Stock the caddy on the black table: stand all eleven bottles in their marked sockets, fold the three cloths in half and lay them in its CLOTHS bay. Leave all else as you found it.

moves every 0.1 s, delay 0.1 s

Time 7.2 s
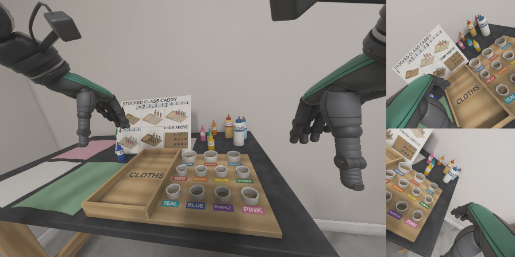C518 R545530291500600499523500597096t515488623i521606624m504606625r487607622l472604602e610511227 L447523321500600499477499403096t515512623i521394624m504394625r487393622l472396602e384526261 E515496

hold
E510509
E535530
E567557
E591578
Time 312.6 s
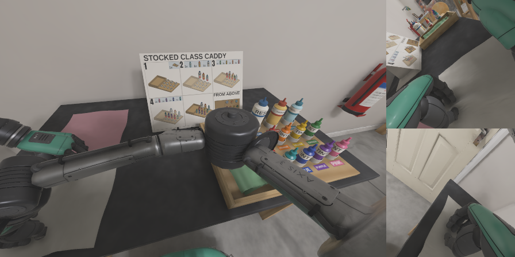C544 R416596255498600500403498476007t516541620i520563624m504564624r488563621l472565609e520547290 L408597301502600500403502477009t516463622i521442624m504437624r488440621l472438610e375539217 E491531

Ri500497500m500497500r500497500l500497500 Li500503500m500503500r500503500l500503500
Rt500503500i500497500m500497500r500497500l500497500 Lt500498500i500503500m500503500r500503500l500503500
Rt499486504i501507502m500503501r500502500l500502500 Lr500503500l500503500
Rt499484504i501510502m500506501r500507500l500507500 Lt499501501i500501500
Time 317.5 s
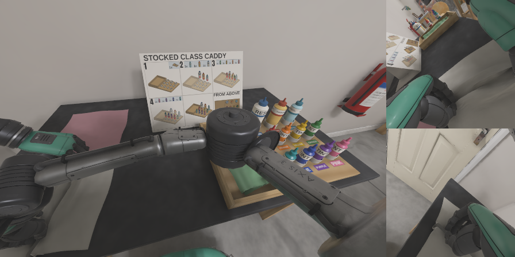C544 R417596255499600500403499476000t516544620i521557623m504559624r488559622l472560609e521547291 L410597301502600500403502477000t516457620i521443624m504442624r487442621l473440609e375539217 E491531

Rt499495502i500501501m500500501r500498500 Lt499505502i500499501m500500501r500502500l500502500
Rt499495502r500498500l500498500 Lt499505502r500502500l500502500
Rt500495502r500498500 Lr500502500l500502500
Ri500501501 Lt500503501l500502500
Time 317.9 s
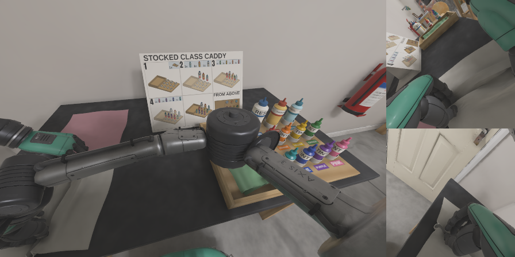C544 R417596255499600500403499476004t515539622i521558624m504559625r488556622l472558609e520547291 L410597301502600500403502477005t515462623i521443624m504443625r487445621l472443609e375539217 E491531

Rt500496502l500499500 Lr500501500
Rr500499500 Lt500502501i500499501
Rl500499500 L500501500t500502501
Rm500499500r500499500l500499500
Rr500499500l500499500 Lm500501500r500501500l500501500
Rr500499500l500499500
L500501500
L500500500
R500495500t500493501i500503500m500503500r500504500l500504500 L500495500t500503501i500496501m500497501r500496501l500496500
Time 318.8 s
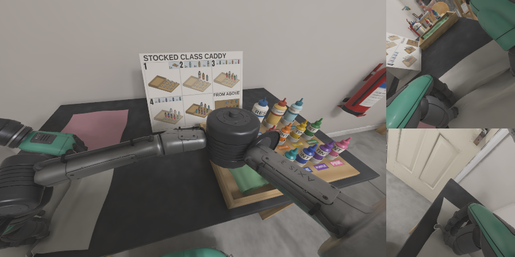C544 R417596255499600500403499476004t515539623i521558625m504558625r488553622l472555609e520547291 L410597301502600500403502477007t515465624i521443625m504443625r487447621l472445609e375539217 E491531

R500489500t500488502i500508501m500509501r500511500l500510501 L501490500t500508501i500491501m500491501r500492500l500491500
R500486499t500487501i500511501m500512501r500515500l499515500 L501487500t500510500i500489500m500488500r500487500l499486500
R500487499i500509500m500509500r500510500l500512500 L501488500t500508500m500491500r500491499l500489500
R500491499r500508500l501508499 L501492500m500495500r500491500l501491500
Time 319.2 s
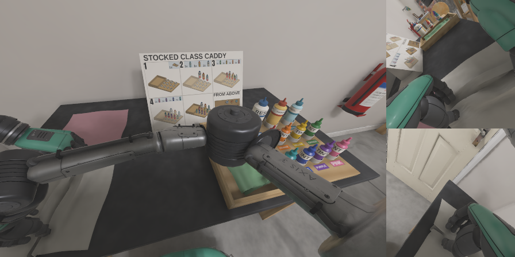C544 R417592255499600500403499476023t515528625i521566626m504566626r488563622l472565610e520545291 L410594301502600501403502477022t515472625i521434626m504435625r487439622l472436609e375539217 E491531

R500495500 L501495500
R500497500
hold
Lr500499500
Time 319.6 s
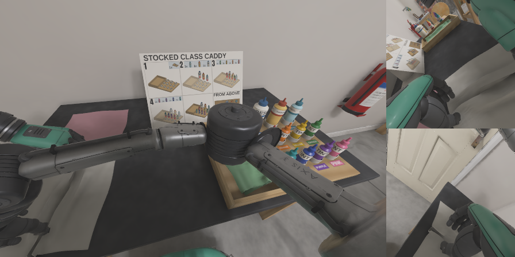C544 R417590255499600500403499476032t515524625i521571625m504571625r488571622l473573609e520544291 L410591301502600500403502477031t515476625i521430626m504430625r487430622l473428609e375538217 E491531

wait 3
R501504500t500498499i500502500m500502500r500502500l500502500 L500503502r500501500l500501500
R501508499t500496499i500504500m500504500r500504500l500504500 L499508503
R501510499t500496500i500503500r500503500 L499510504
R502510499 L500509504
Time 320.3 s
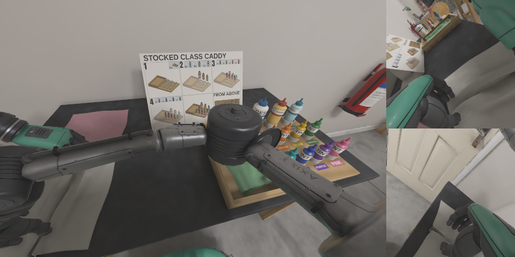C544 R417591255499600500403499476036t515522624i521573625m504573625r488573622l473575609e520545291 L410593302502600500403502477031t515476625i521430626m504430625r487430622l473428609e375539217 E491531

R502509499 L500508502
R501507500 L500506500
R500504500 L500504499
R500503500e500498500 L500503500
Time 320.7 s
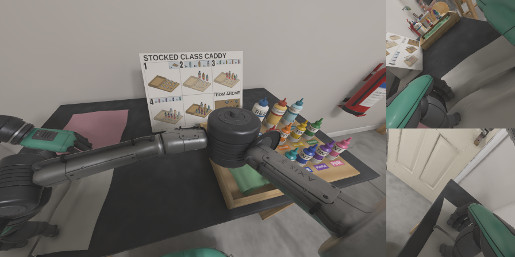C544 R417595255499600500403499476040t515519625i521574625m504575625r487575622l473577609e521547291 L410597303502600500403502477031t515476625i521430626m504430625r487430622l473428609e375540219 E491531

hold
hold
hold
Rt500506500i500495500m500495500r500494500l500494500 Lt500494500i500506500m500505500r500505500l500505500
Ri500489500m500489500r500489500l500489500
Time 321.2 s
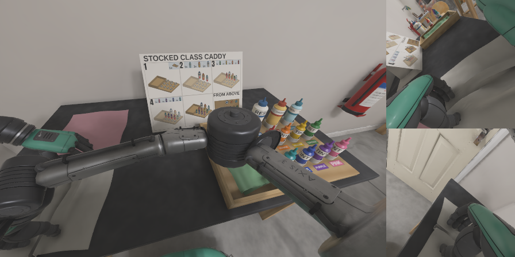C544 R417596255499600500403499476040t515519625i521574625m504575625r487575622l473577609e521547291 L410597303501600500403501477031t515476625i521430626m504430625r487430622l473428609e375540219 E491531

Rt500506500r500495500l500495500 Lt500493500i500506500m500505500r500505500l500505500
Rt500506500i500494500m500495500r500495500l500495500 Lt500494498i500502499m500501499r500506500l500506500
Rt500506500i500496500m500498500 Lt500487497i500505499m500503499r500506500l500506500
Rt500507500 Lt501481495i500508498m500505499r500505500l500505500
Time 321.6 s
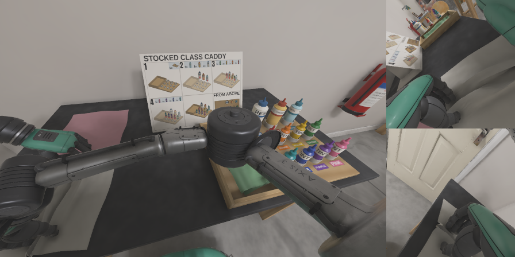C544 R417596255499600500403499476027t515523625i521566626m504565625r487567622l472568609e521546291 L409597303501600501403501477022t515473625i521437625m504436625r487437622l473435609e375540219 E491531

Rt500507499i500496499m500498500r500496500l500496500 Lt501483495i500508498m500505499
Rt501512497i500492498m500496499r500492500l500493500 Li500506498r500502500
Rt501514496i499490498m500495499l500493500 Lt500497499i500503499r500502500l500502500
Rt501509497i500495499m500497499 Lt500501501i500501500m500501500
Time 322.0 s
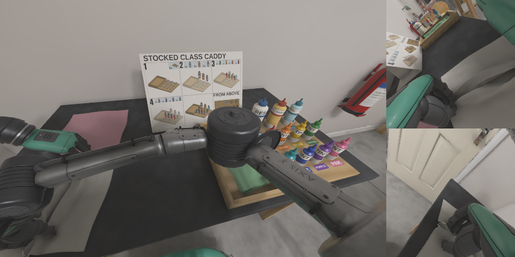C544 R417596255499600500403499476018t515529625i521561625m504562625r487561622l472563609e521546291 L410598303502600500403502477001t516457621i521443624m504440624r487442622l472440609e375540219 E491531

Rt500501500i500499500r500498500l500498500 Lt500503501i500500501
Rt500498501m500499500r500498500l500498500 Lt500504502r500501500l500501500
Rt500497501 Lt499504502i500499501l500501500
R500501500 Lt499504501r500502500l500501500
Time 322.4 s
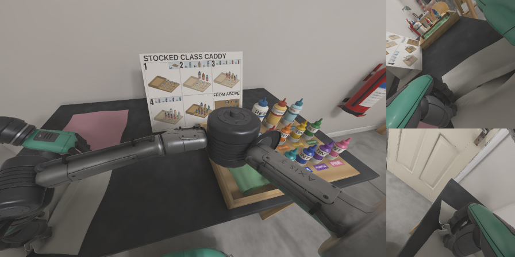C544 R417596255499600500403499476009t515535623i521558625m504560625r487556622l472557609e521547291 L410597303502600500403502477004t516461623i521444625m504440624r487444622l472442609e375540219 E491531

Rr500499499 Lm500500501l500502500
Rt500499501i500501501l500499500
Rt500498501r500499500 L500501500r500501500
Lt500501501
Rt500499500i500501500r500498500l500499500
hold
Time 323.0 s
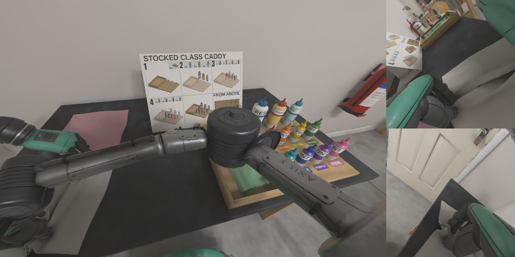C544 R417596255499600500403499476010t516533624i521557625m504559625r487554622l472556609e521547291 L410597303502600501403502477007t515464624i521443625m504441625r487446622l472444609e375540219 E491531

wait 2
Rt500503500i500498500m500498500 Lt500497499i500501500m500502500l500501500
R500500500t500509498i500495499m500497500 Lt501491497i500504498m500503499
Rt501515496i500492498m500495499 Lt502485495i500507498m500505499r500501500
Rt501515495i499491497m500495498r500499500l500499500 Lm500505498
Rm500495498r500498500l500498500 Lt501489496i499506498
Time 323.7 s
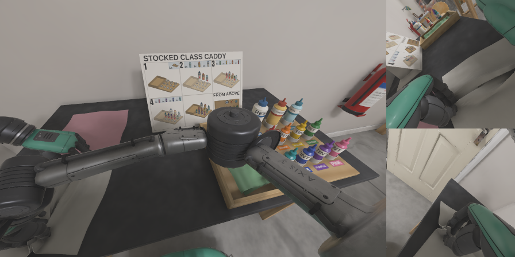C544 R417596255499600500403499476003t516538623i521555625m504557625r487553622l472555609e521547291 L410597303502600501403502477001t516459623i521445624m504442625r487447622l472445609e375540219 E491531

Ri499492497 L499500500t501489496i499507498r500501500l500501500
Rt501512496
Rm501496499r500498500 Lt501488496i500508497
Lm501504499r500501500
Rt501513495i500491497l501499500 Ll500501500
Rm500496498 Lt501488495i499509497m500504499
R501500500
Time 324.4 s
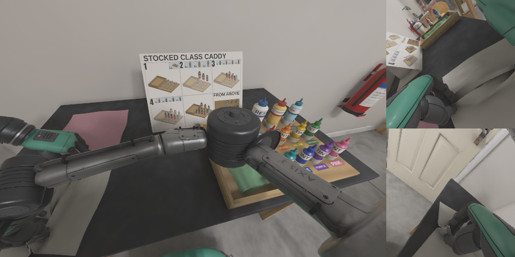C544 R417596255499600500403499476001t516539623i521555625m504555625r487552622l473552609e521546291 L410597303502600501403502477000t516458623i522444625m504443625r487449622l472447609e375540219 E491531

R501498500r501498499 L500499499
R500496500m500496499 L500497500m500504499r500501500
R500495499 L500495500
R500493499r500499500l500499500 L500493500
R500491500i500491497m501496498 L500491500t501487495l500501500
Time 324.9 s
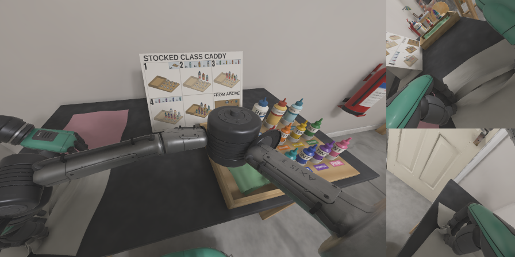C544 R417595255499600500403499476000t516539623i521555625m504554625r488550621l473552609e521546291 L410596303502600500403502477000t516458623i521445625m504445625r487449622l472447609e375540219 E491531

R500490500 L501490500
R500490499t501514495 L501489500i499510496m501503498
R500491499i499491497 L500490500
R500492500 L500492500
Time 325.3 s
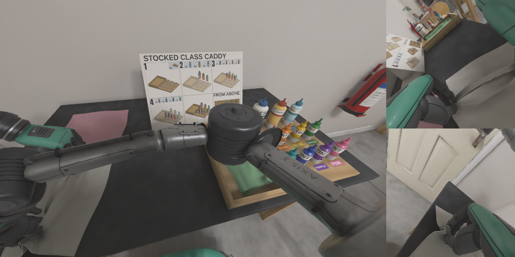C544 R417591255499600500403499476000t516539623i521555625m505554625r488550622l473551609e521544291 L410592303502600501403502477000t516458623i521444625m504445625r487450622l472448609e375539218 E491531

R500494500r500499500 L500495500
Ri499490497m500496499
hold
Ri499490496m500495498l500499500
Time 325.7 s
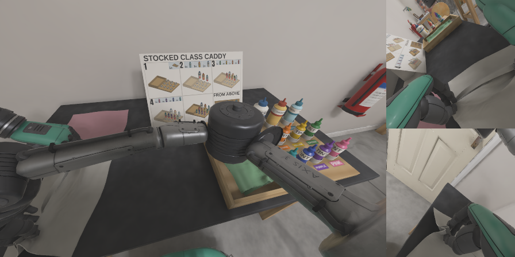C544 R417588255499600500403499476000t516539624i521554626m505554625r488549622l473551609e521544291 L410590303502600500403502477000t516458623i521445625m505445624r487450622l472448609e375539218 E491531

Rt501516494r500499500
Rl500499500
hold
R500497500 L500497500
R500493500 L500492500
R501487500 L501484500
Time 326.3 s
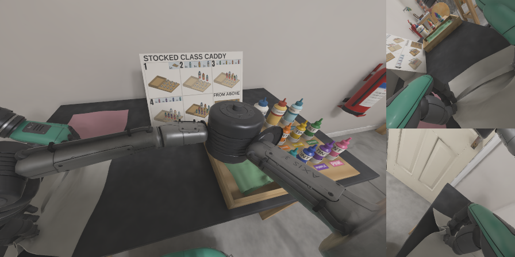C544 R417588255499600500403499476000t516539624i521554626m504553625r488548622l473550609e521543291 L410589303502600500403502477000t516458623i521445625m505445624r487450622l472448609e375539218 E491531

R502480500e501486502 L502477500
R504474500500500501500e503474504 L503471500
R506470501e506465504 L505466500
R511468503e510462504 L511464502
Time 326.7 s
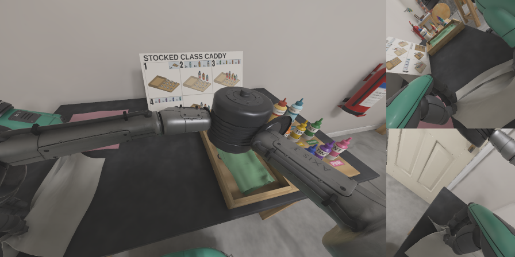C544 R419579255498600500403498476000t516539624i521554626m504553625r488548622l473550609e521537292 L410579303502600501403502477000t516458623i521445625m505445624r487450622l472448609e375537218 E491531

R518466506e519460505 L518464505
R526470507e526463506 L524468507
R531477509e531473507 L528473509500500501500
R533486510 L531482509e504496519
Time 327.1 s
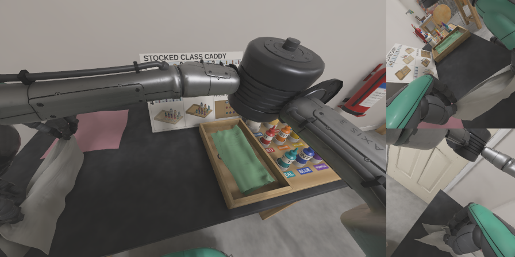C544 R427566258498600500403498476000t516539624i521554626m504553625r488548622l473550609e529520294 L419564305501600501403501477000t516458623i521445625m505445624r487450622l472448609e375536223 E491531

R533493510 L532490510
R534497510 L534494510
R536499511499500499500 L536496510
R538499511 L537496511
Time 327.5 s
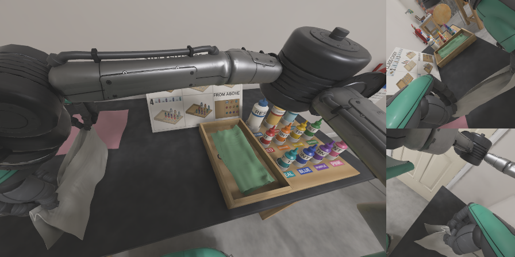C544 R442563262498600500403498476000t516539624i521554626m504553625r488548622l473550609e544518298 L433560310501600500403501477000t516458623i521445625m505445624r487450622l472448609e378535232 E491531

R539499511 L539497511
R539500511 L539498511e512497526
R539500511 L539499511e512496524
R539500511 L538499511
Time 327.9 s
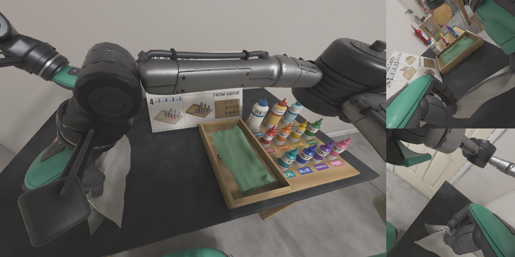C544 R459563268498600500403498476000t516539624i521554626m504553625r488548622l473550609e561521300 L449559315500600500403500477000t516458623i521445625m505445624r487450622l472448609e382534243 E491531

R538500511 L538499511
R538500510 L537499511
R537500510 L537500510
R537501510 L537500510e519495523
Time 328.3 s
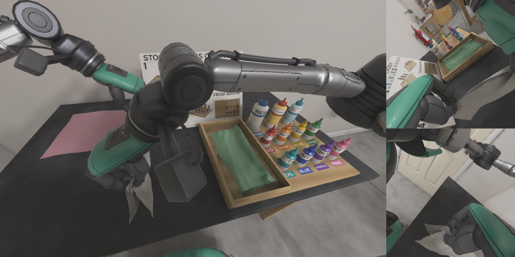C544 R475563273498600500403498476000t516539624i521554626m504553625r488548622l473550609e579524297 L466559319500600500403500477000t516458623i521445625m505445624r487450622l472448609e389534254 E491531

R538502510 L537500510
R536501509 L535500510
R532502508499499499500 L532501508
R524501506 L524501506
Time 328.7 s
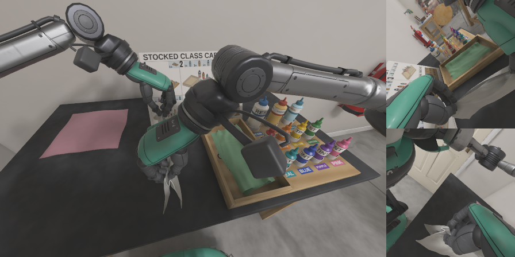C545 R491563277498600500403498476000t516539624i521554626m504553625r488548622l473550609e596529290 L481559324500600500403500477000t516458623i521445625m505445624r487450622l472448609e397532264 E491531

R517501504 L516501504
R509500502 L509500502
R503500500
hold
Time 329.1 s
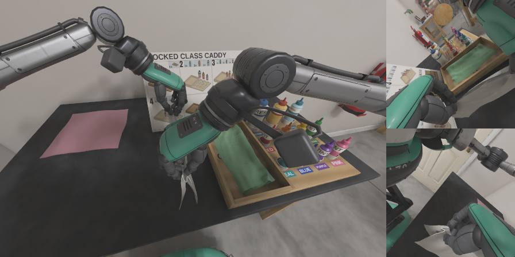C544 R497564279499600500403499476000t516539624i521554626m504553625r488548622l473550609e603531285 L488559325500600500403500477000t516458623i521445625m505445624r487450622l472448609e403532269 E491531

hold
L500500500
hold
hold
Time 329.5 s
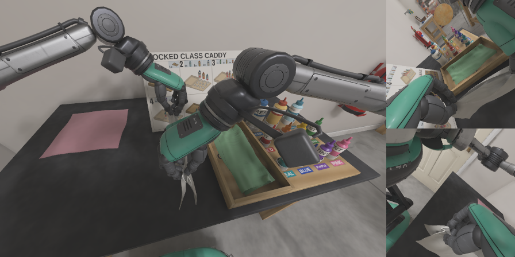C544 R497564279499600499403499476000t516539624i521554626m504553625r488548622l473550609e603531285 L488559325501600500403501477000t516458623i521445625m505445624r487450622l472448609e403532269 E491531

hold
hold
hold
hold
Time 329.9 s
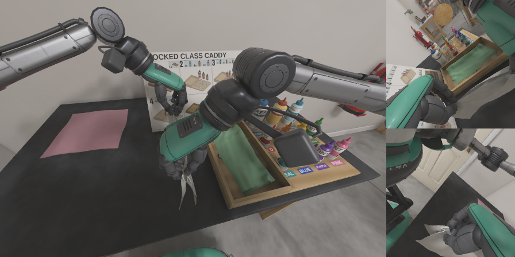C544 R497564279499600499403499476000t516539624i521554626m504553625r488548622l473550609e603531285 L488559325501600500403501477000t516458623i521445625m505445624r487450622l472448609e403532269 E491531

hold
hold
hold
hold
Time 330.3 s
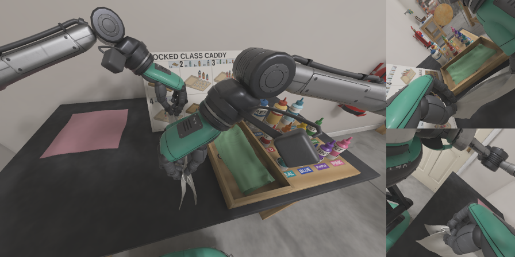C544 R497564279499600499403499476000t516539624i521554626m504553625r488548622l473550609e603531285 L488559325501600500403501477000t516458623i521445625m505445624r487450622l472448609e403532269 E491531

R505500501e505497495 L504500501
R511500502 L510500503500499499500
R519500504500501499500 L518500504
R525500506500501498500 L524502506501500498500
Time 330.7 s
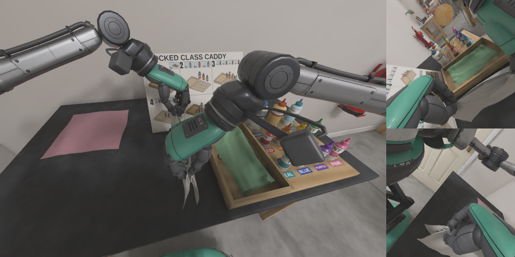C544 R500564280499600500403499476000t516539624i521554626m504553625r488548622l473550609e605531283 L491560327501600500403502476000t516458623i521445625m505445624r487450622l472448609e404532270 E491531

R528500507501500498500 L527502507
R528501507501500498500 L528502507501499498500e518498511
R528501507500500497500 L528502506502499498500e518497510
R528502507500500497500 L528503507502500498500e519500510
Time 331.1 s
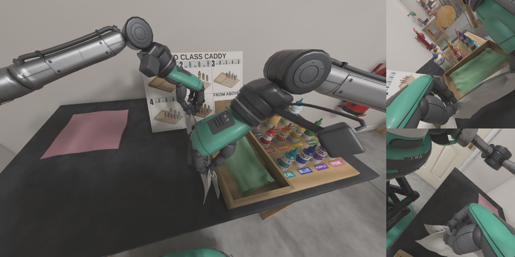C544 R512565283502600501403502477000t516539624i521554626m504553625r488548622l473550609e613532275 L502561329504600502403504476000t516458623i521445625m505445624r487450622l472448609e411532275 E491531

R528504507 L527505507502500498500e519502509
R528506507501500497500 L527507507503500498500e518503508
R527508507501500497500 L527508506504500497500e517503507
R525510506500500497500 L527511506504500497500
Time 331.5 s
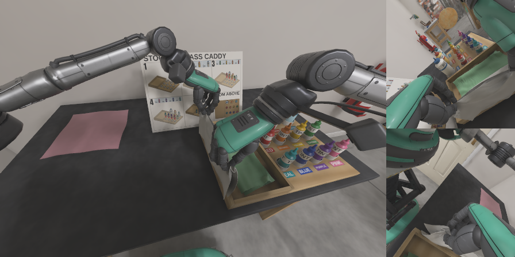C544 R524567287506600502403506477000t516539624i521554626m504553625r488548622l473550609e620533265 L514564333507600505403508476000t516458623i521445625m505445624r487450622l472448609e419532279 E491531

R524512505500500497500 L526512506504500498500
R524514505501500497500 L525513506504500498500
R522514505501500497500 L524515505503500498500
R520515504 L522517505503500498500
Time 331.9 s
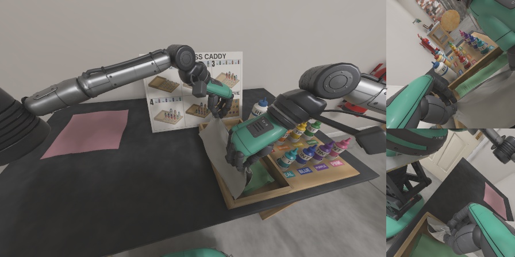C544 R535572290509600503403510477000t516539624i521554626m504553625r488548622l473550609e624534257 L526569336510599510403512477000t516458623i521445625m505445624r487450622l472448609e427535281 E491531

R519516504500500498500 L521518505503500498500
R519516504 L521520505503500498500
R519516503501500499500 L521520504503500498500e516507503
R519516503 L521519504
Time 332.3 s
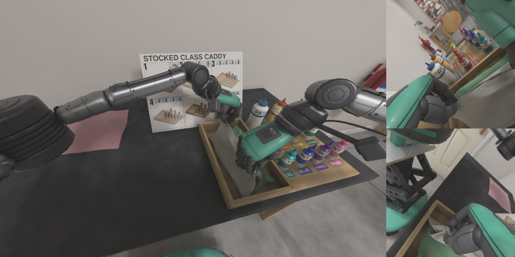C544 R543579292511599503403512477000t516539624i521554626m504553625r488548622l473550609e627534250 L535578338512598514404515478000t516458623i521445625m505445624r487450622l472448609e434539283 E491531

R519516503 L521519505502500499500
R518515504 L521519505502500499500
R515512503 L516515504502500499500
R510508502 L511510502
